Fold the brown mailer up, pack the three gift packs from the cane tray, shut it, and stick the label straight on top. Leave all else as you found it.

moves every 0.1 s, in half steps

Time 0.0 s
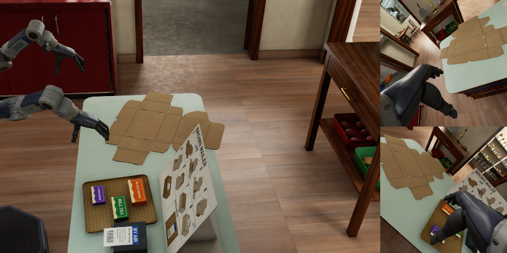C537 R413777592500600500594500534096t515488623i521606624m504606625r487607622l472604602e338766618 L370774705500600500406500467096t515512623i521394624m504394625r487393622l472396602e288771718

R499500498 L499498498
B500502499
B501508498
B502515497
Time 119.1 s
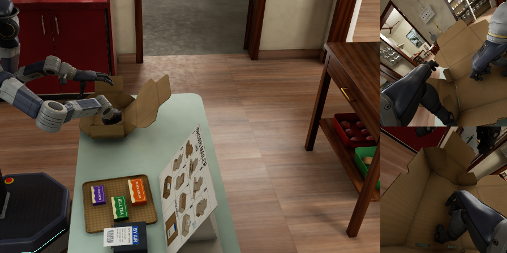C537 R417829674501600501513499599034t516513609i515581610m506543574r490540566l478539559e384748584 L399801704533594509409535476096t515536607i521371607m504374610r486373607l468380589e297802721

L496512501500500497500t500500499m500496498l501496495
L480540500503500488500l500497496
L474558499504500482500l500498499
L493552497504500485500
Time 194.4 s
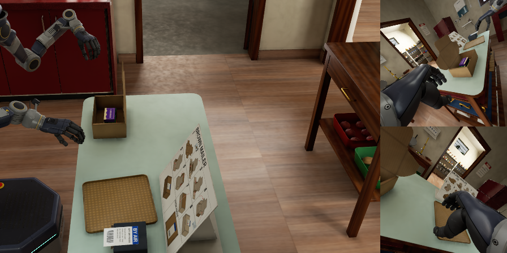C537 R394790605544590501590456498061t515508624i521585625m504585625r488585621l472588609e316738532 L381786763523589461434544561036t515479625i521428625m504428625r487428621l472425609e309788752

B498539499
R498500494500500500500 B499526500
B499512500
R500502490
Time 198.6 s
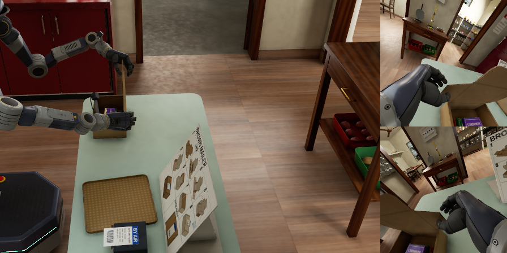C537 R439787644505547588600500494024t515527625i521566626m504566625r488567622l472569610e354729560 L429787727525547416404500471022t515471625i521434625m504434625r487434622l472431609e320793746

R496498518t500505500i500494500m500495500r500495500l500494500 Lt500495500i500505500m500505500r500505500l500506500
Rt500505500i500494500m500495500r500495500l500494500 L498498497t500495500i500505500m500505500r500506500l500506500
Rt500505500i500494500m500495500r500495500l500494500 Lt500495500i500505500m500505500r500506500l500506500
Rt500505500i500494500m500495500r500495500l500494500 Lt500495500i500505500m500505500r500506500l500506500
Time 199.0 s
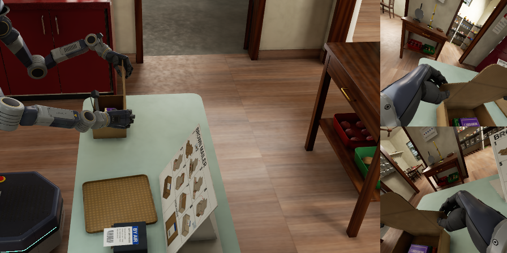C537 R439787646505547588600500494010t516533625i521558626m504559625r488560622l472561610e355730560 L429787724525547415404500471010t515465625i521440625m504440625r487441622l472438610e320793745

Rt499505500i500494500m500495500r500495500l500494500 Lt500495500i500505500m500505500r500506500l500506500
Rt499505500i500494500m500495500r500495500l500494500 Lt500495500i500505500m500506500r500506500l501506500
Rt500506500m500495500r500495500l500495500 Lt500499500i500505500m500506500r500501499l501505500
R488500504500508500500t500505498i500497498m500499499r500499500l500494499 L489500495500490500500t500500499i500505500
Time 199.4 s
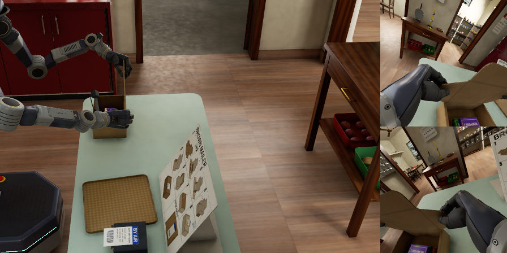C537 R439787646505547588600500494001t515537625i521553626m504554626r487555622l472554610e355730560 L429787724526547415404500471001t515462626i521446626m503446626r487446623l473446610e320793745

R467504509500528500500t501515494i500492496m501498498r500497499 L471502487501470502500t501487496i500504498m501502498r501503499l500503500
R450502516500544500500t503523490i499489495m501496497r501496498 L455500478501456502500t502477492i499507496m501503497r501502499
R449498522500548500500t503524489i499487494m501494497r501494498 L455498471498450501500t503471488i499510495m501506496r501504499
R458498528502548499500i499486494m500493497e436672551 L466498466497450500500t503474488i499512494m501509495r501506498
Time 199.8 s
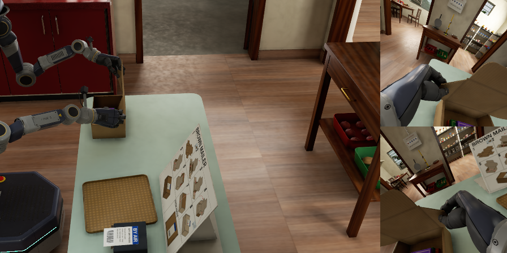C537 R432787648530548583594500466000t515541624i521553626m505554625r488554622l472550609e339757557 L423787722549548427417500444000t515458624i521445625m504445626r487445622l472449610e307800734

R466498532502548499500i499485493 L473500463499454498500t503476489i499514493
R471496535502548499500i497484493r500497499 L479500461500456500500i499515493m500509496r500504498
R475496540502546499500t501523490m500495498e498588597 L484500460498456501500r500502499
R478498535502540499500 L486500463499460498500
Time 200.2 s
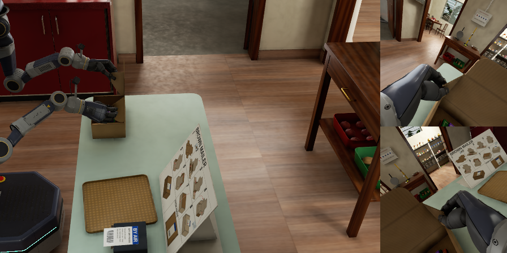C537 R427786653558547566575499434000t515540624i517553625m504552624r488551621l472550609e333783575 L419787715572548449442500418000t516458624i520444625m504446625r488449621l472449610e298802726

R486502522501524502500 L491500474499476498500
R494502512
hold
Ri503482493
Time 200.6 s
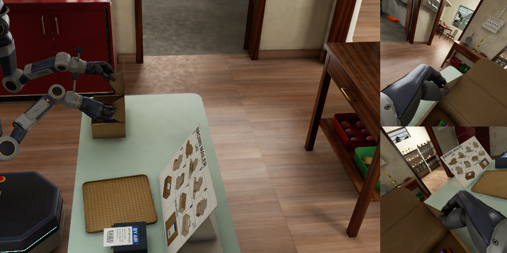C537 R426786654565547559567500426000t514540624i516553625m504552624r488550621l472550609e334787582 L418787714578547458452500412000t516458624i520444625m503446625r488449621l472449610e298802726

R497502507t502516494i503486495m501497499 Lt501483493i500512495m501506497
R493502507t500505499i500496499m500499500r500499500 L497500492t500495498i500504499m500502499r500501500
R491502509t498499500i497501500m500501500r500501500l500501500 L493502493t500501500i500499500m500499500r500499500l500499500
R490502507t499498499i497502499m499502499r500503500l500503500 L493502493t500502500i500498500m500498500r500497500l500497500
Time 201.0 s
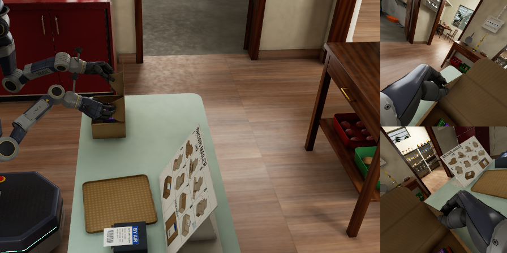C537 R425787655565547560567500426000t515539625i518555626m504553625r488550621l472550609e333787582 L417787713577547458452500412000t516459625i520443625m503445625r488449621l473449610e298802725

R490504507t499497499i498504499m500504499r500505500l500504500 L491502494t500503500i500497500m500497500r500496500l500496500
R490504507t500496500i498504499m500505500r500506500l499505500 L492502496t500505500i500496500m500496500r500494500l500494500
R489502505t500488501i500512499m500513501r500510500l499515500 L492502496t500514500i500487500m500487500r500489500l500483500
R489502505t500481501i502519499m500519500r500520501l500524501 L492502496t499521500i500480499m500481500r500479501l500478500
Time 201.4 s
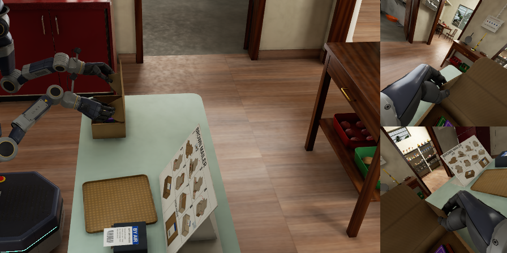C537 R423788656565547560568500427014t514533624i516562625m503561625r488558621l471558609e332788582 L416787713577547457451500413014t516466625i520436626m503438625r488441621l472440610e296802725

R490502507i505519498m501513500l501521501 L494502492500502500500t499518500i501478498m501483499
R491500509i503510500m501510501r500512500l501512500 L493502487i501491500m501488500r500487500l500490499
R492498513t501496500i503502501r500509499l501504499 L494500485i501501501m500497500r500493499
R493498517i501498501 L496500484i500506501r500496499
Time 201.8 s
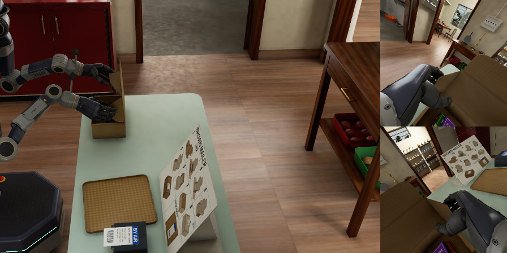C537 R421788657565547560568500427046t514517625i520579625m504578626r488578621l472579609e332789584 L415788710577547457451500413049t515483625i521419625m504420625r488420621l472421609e295802725

R492500520r500503500 L497498482r500499500l500499500
R492500520i501497500r500498501l500501500e513502511 L499498481i500504500m500502500r500502501
R494500519m500499499e514500510 L499500481i500505500
R495500521i501496500e512500513 L500500480r500502500
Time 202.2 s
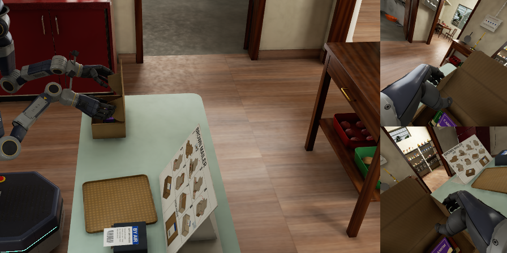C537 R420788661565547560568500426047t515516625i521580625m504578626r488579622l472580609e334789586 L415788707577547457451500413048t515484625i521420626m504422625r488421622l472420609e296802725

R496500522r500499500e512500516 L500500480i500505499r500501500
R496498522i500495500e513500515 L499500478i500505499r500501500
R497498512e506500505 L498500487500502500500i500505499
R496498481499492498500e483496473 L493500517500508500500i500506500
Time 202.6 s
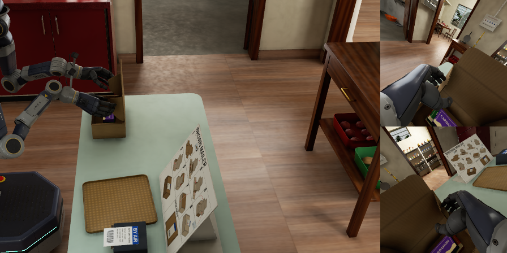C537 R420788665565547560568500426047t515516625i521579626m504578625r488578622l472580609e336790589 L415788703577547457451500413047t515484625i521421625m504422625r488422622l472420609e297802725

R495498449499484498500i500495500e460486438 L486500549500516500500i500506500
R493498431500480500500e451470417 L479498564500520500500
R490498431500476500500e451452407 L475498567500524500500
R484498433500470500500i500501500e452432399 L469498567500528500500i500499500
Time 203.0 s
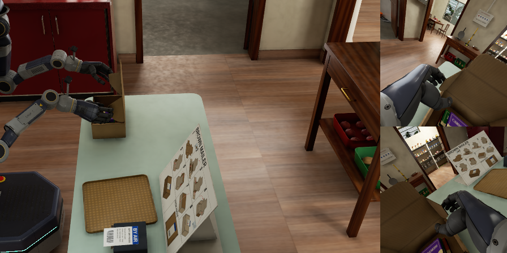C537 R418788652556547569578500437045t515516625i521574626m504578625r488578622l472580609e326783572 L411788715569548446438499421044t515484625i521427625m504422625r488422622l472420609e289802722

R482500437500466500500i500502500 L470498561500534500500i500497500
R496498446500460500500i500503500 L488496553500542500500
R513496456500454500500 L505492545499548498500i500498500
R532494469498450501500 L526492536500550497500
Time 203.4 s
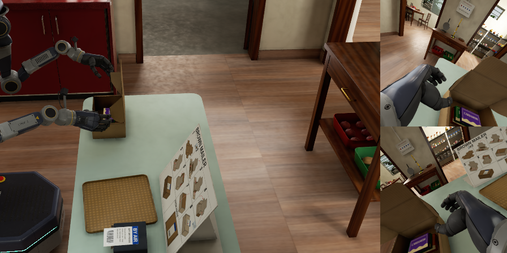C537 R417788641532547582593500464046t515516625i521577626m504578625r488578622l472580609e323759552 L407788726550547427418499443046t515484625i521424625m504422625r488422622l472420609e296802725

R549492482498448501500 L541492527502552499500i500499500e594480580
R563486499497450500500 L558490515503552500500
R574484518494452499500 L573490502506548501500
R579486532493454497500 L582490488508544501500
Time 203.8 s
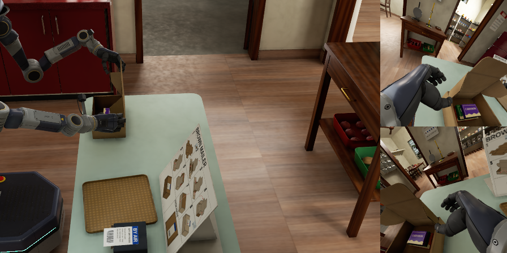C537 R429786640499549587600500501046t515516625i521577626m504578625r488578622l472580609e349724556 L419786729518549415402500480046t515484625i521423625m504422625r488422622l472420609e318795743

R577486536493458497500 L583490485508540501500
R561488530494468499500 L567492484506532501500
R530492515496484501500 L532494489
L505498497502502499500
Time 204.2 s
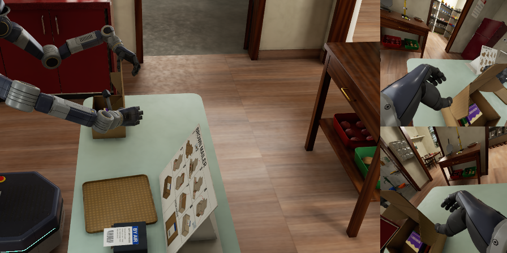C537 R442785646478553582597501525046t515516625i521577626m504578625r488578622l472580609e366720572 L433785727497552415400500503046t515484625i521423625m504422625r488422622l472420609e336781750

hold
hold
hold
hold
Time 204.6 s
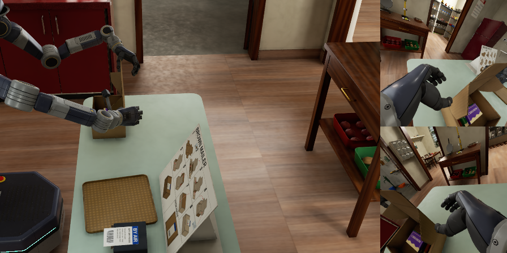C537 R442784646479553582597500525046t515516625i521577626m504578625r488578622l472580609e365719572 L432785727498553415400500503046t515484625i521423625m504422625r488422622l472420609e336782750

R498500501 L499500498
L498500497
hold
hold
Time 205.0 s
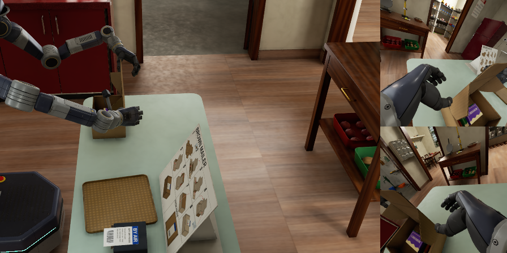C537 R442785646479553582597500525046t515516625i521577626m504578625r488578622l472580609e366720572 L432785727498553415400500503046t515484625i521423625m504422625r488422622l472420609e336782750

L498498501
R497498502 L497498500
R484498519500492497500 L485498479500502497500
R469498542501484494500 L471500452502506496500
R461500552501478494500 L469500443500514497500
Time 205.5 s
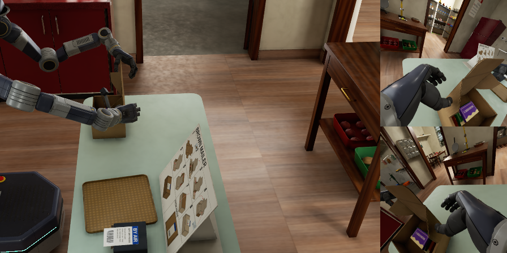C537 R437785652473553580594498533046t515516625i521577626m504578625r488578622l472580609e366720573 L429785720496554416400502506046t515484625i521423625m504422625r488422622l472420609e334785748

R465500547500478497500 L473498445500520497500
R471502543499480496500 L479500451499520496500
R472504537500482493500 L481502457501518494500
R469506525501488484500 L477506465502514486500
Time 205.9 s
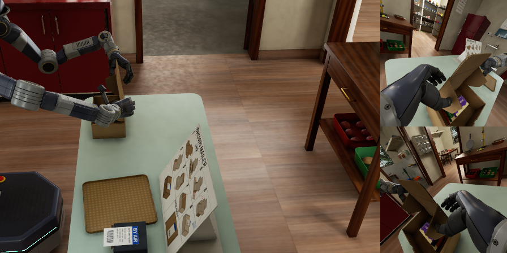C537 R431786660464555576588493546046t515516625i521577626m504578625r488578622l472580609e368721576 L424786710486555418402506521046t514484624i521423625m504422625r488422622l472420609e334785745

R463510514503494476500 L470510475504508478500t502500500
R458518503503498470500t501500499 L462516485503504470500
R456524497504498465500 L457522491504502465500
R457530494504498460500 L455530495505502459500t502500500
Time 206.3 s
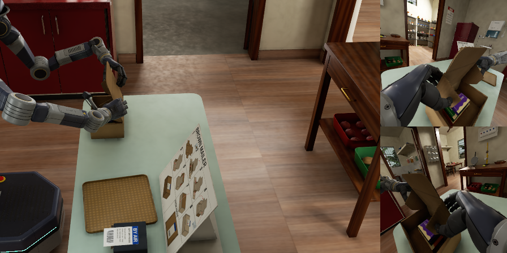C537 R423790660477560577583471548047t515516624i521579626m504578625r488578622l472580609e362730568 L417790707498560420407529524047t515484624i521421625m504422625r488422622l472420609e325793741

R458534493504498458500i499498500 L456536497507502458500
R460532492502494462500t500502500r500495500l500495500 L458534500508506463500i500502500
R462526488497488468500t500507500i500495499m500499500 L458530503509512469500i500503500
R465522486491482474500t500509499m500498500 L461526508513518476500t500497500i500502500r500504500l500504500
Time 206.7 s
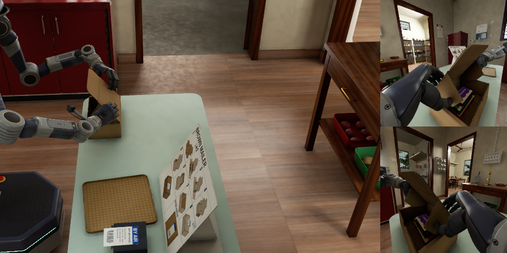C537 R415797658489565576568449553044t515519624i521578625m504577625r488574622l472576609e352744561 L408797707510565424420550533048t516485624i521420625m504422625r488422622l472420609e313798735

R471524487488478479500t501508499i500494499 L467524509517522483500t500492499i500504500m500502500
R477528489485478479500t501506500m500498500r500498500l500498500 L474528509520524483500
R483532490485480479500t500493501i500500501m500501500r500504500l500505500 L481532508520522483500t500493500i500505500r500502500l500502500
R490522493490486485500r500505500l500505500 L487522507512514489500t499505501i500502500m500501500r500496500l500496500
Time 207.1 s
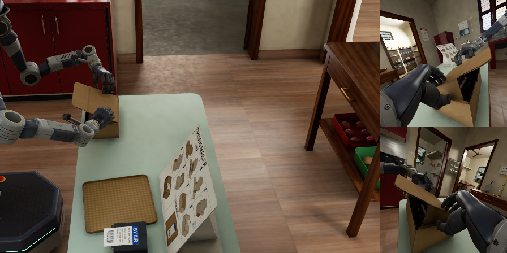C537 R410804655489574567550446568041t515521624i521577626m504577625r488575622l472578609e353744561 L403803709507574433434554552038t516476624i521423626m504422625r488425622l472425609e313798737

Rm500501501r500505500 L494510502505504497500
Ri499501500 L497504500t498510501i499500500r500496500
Lt498512501r500499500
Lt497513501
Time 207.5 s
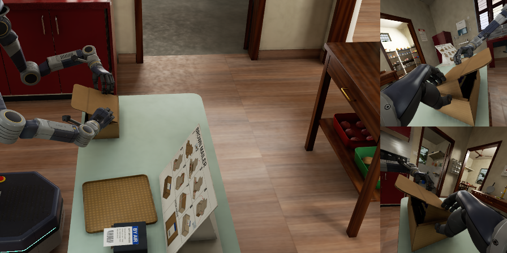C537 R410804654489574566549446569047t515517624i521578626m504578626r488578622l472580609e353744561 L403804709507575434435554553044t516481624i521423626m504422625r488421622l472420609e313798737

R500484500501504509500i500499499 L498490501496498508500t498512501r500501500
R500464497504508516500 L500470503492494513500t499502500
R503456480506510518500m500500499 L499460513492490516500t501497500m501503500
R504462465508508514500r500499500 L497462527490490514500m500501500
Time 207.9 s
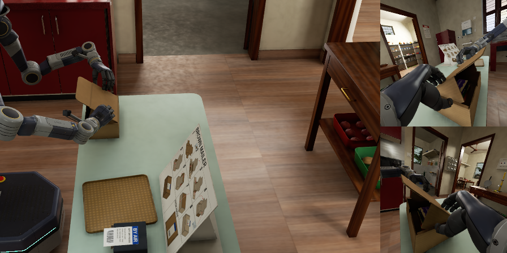C537 R411797651485571569558450564046t515516624i521577625m504577625r488578622l472580609e352739559 L403798711504571430427550547048t515486625i520422626m504424625r488422622l472420609e314798737

R502474454510500500500 L494468539494486509500t501497500i501501500
R497488451512490486500 L489474547501480504500m500499500e483502507
R484504457516476467500 L477474536512468499500
R469520471520462446500 L463470517523456494500
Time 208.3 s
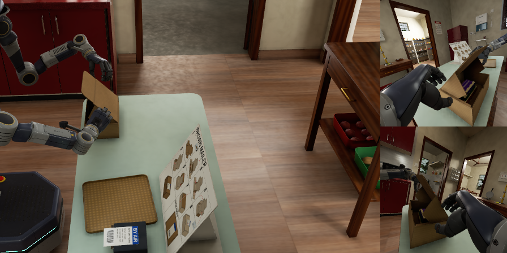C537 R409796642488565575540434564046t515516624i521577625m504578625r488578622l472580609e348743557 L399792719516575435418547533046t515484625i521423626m504423625r488422622l472420609e309799737

R466546483521460436500 L457466501532446489500
R471568494521464433500 L454466494536442489500
R481554501515476455500 L457466489535446487500
R492522503504490482500 L465466488532450487500
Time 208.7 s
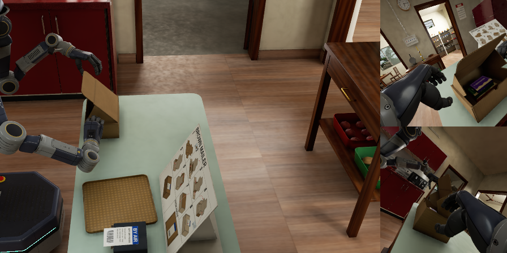C537 R405807640495558581497419558046t515516624i521577625m504578625r488578622l472580609e350759565 L391785719544585470413548509046t515484625i521423626m504423625r488422622l472420609e291802722

L472468488528454487500
R498498504 L480472490523460488500
L486474490521466488500
L490474490521468488500
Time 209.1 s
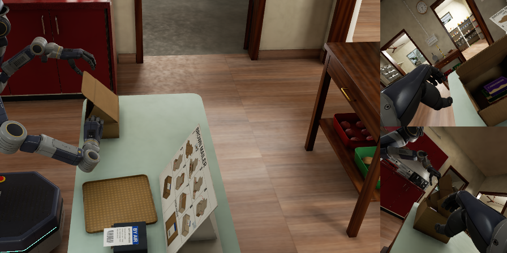C537 R404807641495559581496419558046t515516624i521577625m504578625r488578622l472580609e350759566 L388778717556583500418556493046t515484625i521423626m504423625r488422622l472420609e278800716

L493480493514476492500
L496492501505490497500
L498500504502498499500
hold
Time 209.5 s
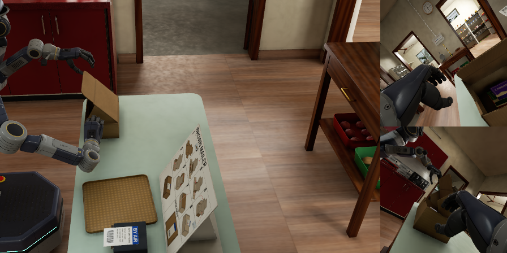C537 R405807641495559581496419559046t515516624i521577625m504578625r488578622l472580609e350759566 L388777717558581508420559489046t515484625i521423626m504423625r488422622l472420609e276800717

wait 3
R498498501 L497498502
L495498503
R498496501
L497498502
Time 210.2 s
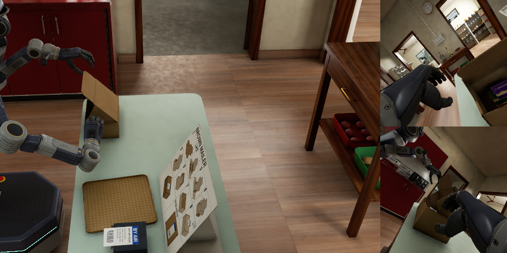C537 R405806641495559581496419559046t515516624i521577625m504578625r488578622l472580609e350759566 L387777717558581508420559489046t515484625i521423626m504423625r488422622l472420609e276800716

hold
hold
R488508518 L507488468498502511500t500494500i500506500m500505500r500505500l500505500
R477518534 L513478436498502521500
R479522532500502500500 L513480429498500518500t500494500i500506500m500505500r500505500l500505500
